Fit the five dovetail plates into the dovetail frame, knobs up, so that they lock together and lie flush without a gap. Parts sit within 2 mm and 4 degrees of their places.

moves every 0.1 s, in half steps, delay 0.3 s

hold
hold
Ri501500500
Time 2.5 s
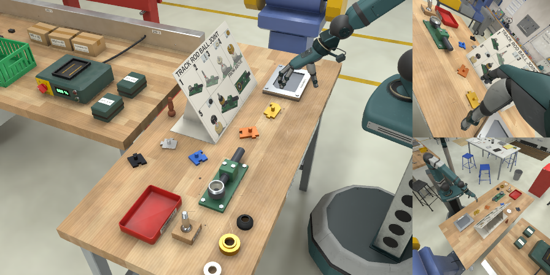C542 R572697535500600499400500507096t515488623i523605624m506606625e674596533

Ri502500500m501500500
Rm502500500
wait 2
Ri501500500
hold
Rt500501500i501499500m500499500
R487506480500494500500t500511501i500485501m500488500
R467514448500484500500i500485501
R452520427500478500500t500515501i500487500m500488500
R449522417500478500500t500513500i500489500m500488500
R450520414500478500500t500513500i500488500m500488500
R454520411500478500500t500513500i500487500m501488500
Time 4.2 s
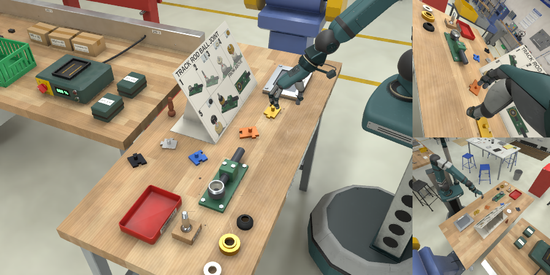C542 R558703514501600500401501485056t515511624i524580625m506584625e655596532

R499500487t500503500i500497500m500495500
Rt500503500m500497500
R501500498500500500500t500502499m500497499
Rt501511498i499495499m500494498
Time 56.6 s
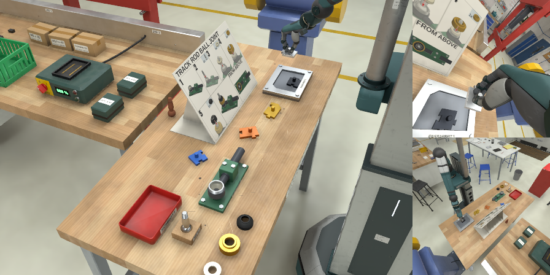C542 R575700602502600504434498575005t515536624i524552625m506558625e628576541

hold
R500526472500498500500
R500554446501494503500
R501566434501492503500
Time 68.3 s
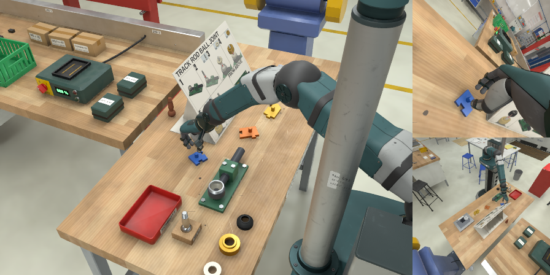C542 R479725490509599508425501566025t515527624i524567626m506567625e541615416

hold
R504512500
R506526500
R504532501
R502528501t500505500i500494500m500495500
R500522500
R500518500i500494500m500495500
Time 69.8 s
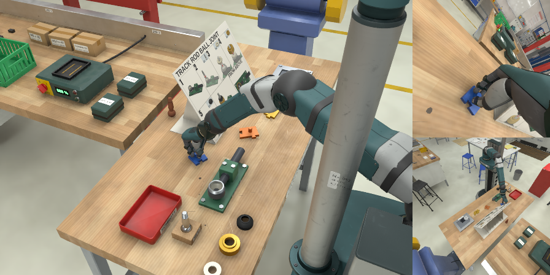C542 R480733490509599509425501566008t515534625i524555626m506557626e541621418

Rm500497499
Rt500505499i499497499
hold
hold
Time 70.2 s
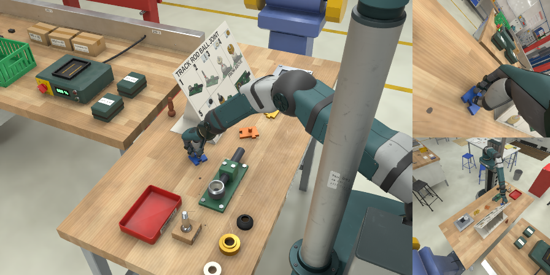C542 R480733490509599509425501566006t515535624i524555625m506558625e541621418

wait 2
R500496500
R500490500
R500480500
R500470500
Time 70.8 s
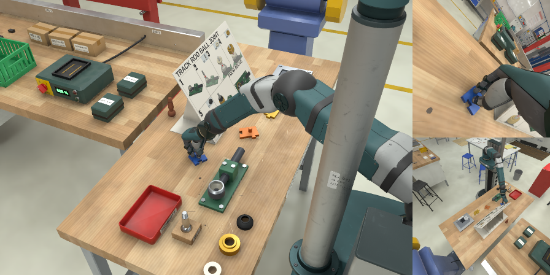C542 R480733490509599509425501566006t516535624i524555625m506558626e541621418

R500448500
R501430498
R500420500t500506498m500496498
R502426501t500507498
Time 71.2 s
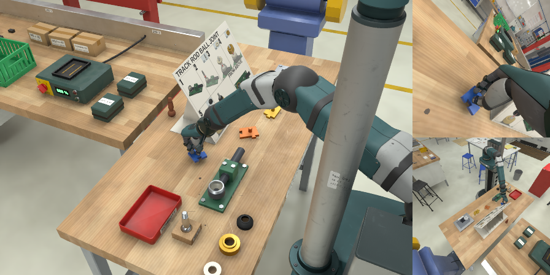C542 R480728490509599509425501566006t515535624i524555625m506558626e541618417

R502454501t500508497m500495498
R500482500
R500498500t500509498i499496499m500494498
hold
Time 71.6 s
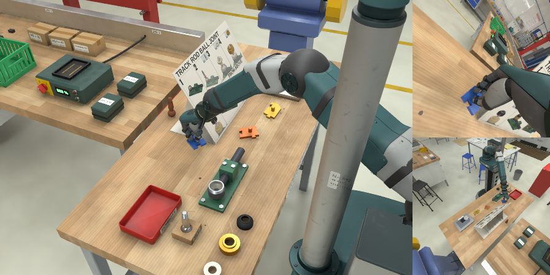C542 R480713490509599509425501566006t516535624i524555625m506557625e543607415

hold
hold
R500460494497502501500
R502426484493506501500
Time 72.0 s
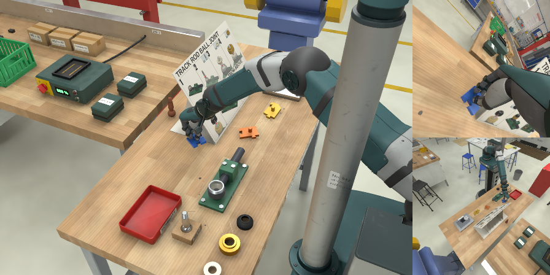C542 R480712490509599509425501566006t516535624i524554626m507557626e543606414

R505436465486516503500
R509470450479524504500
R510492444474528505500
R512498442474528505500
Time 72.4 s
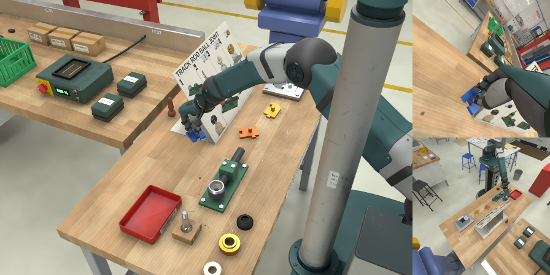C542 R480703488508600505428502569006t516535625i524554626m507557626e545600412

R513498441475530503500
R512498442475530503500
R511500444476530501500
R511500446478530500500
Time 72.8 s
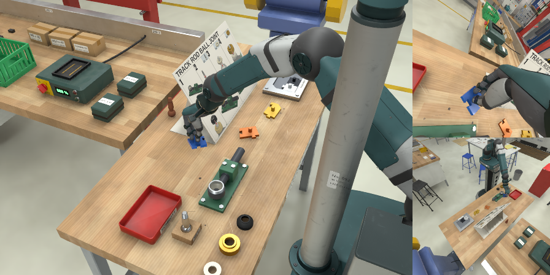C542 R482701475503599486442513581006t516535625i524554626m507557626e546593408

R513500447478530500500
R514500448479532498500
R514502448477532497500
R512500449480532496500
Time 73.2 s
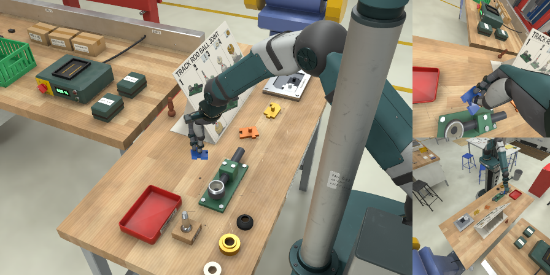C542 R484701462497595470461527588006t516535625i524554626m507557626e547588404

R513500451480532496500t499509497i500497499m499494497
R516500450481532494500
R515500452483532495500
R513500451483534493500
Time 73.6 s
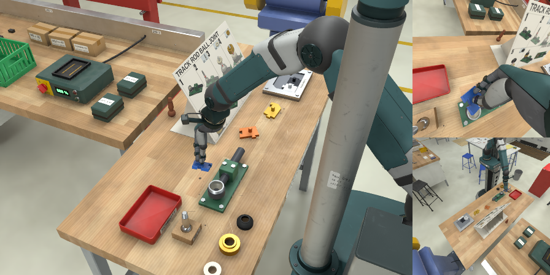C542 R487701451489590457483541590006t516535625i524554626m507557626e547584401

R515500452484534491500
R514500454484532491500
R513500456485532490500
R513500456485534488500
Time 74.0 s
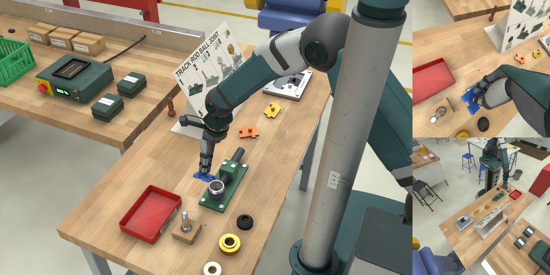C542 R489701440481584450507552585005t515536624i524554626m506557626e547581397

R513500456487534489500
R515500457488534487500
R515500457490534487500
R513498458491534486500
